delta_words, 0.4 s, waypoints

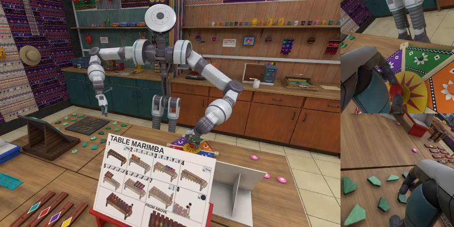R -539 620 1291, -1 100 -1, 37 0 -93, 31, tips 24 22 136, 24 94 137, 9 54 93. L 150 699 963, 1 100 0, 60 -1 -80, 13, tips 26 -34 132, 26 -80 135, 8 -56 79. Base. Camera 1536, 0 43 90, 100 -1 0

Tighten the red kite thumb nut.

R near 1 tipaway 1 close 1t500500500i500499499m500500499 L left 1 down 8 cw 13 close 13t500485494i503517492m500500500 B500500500
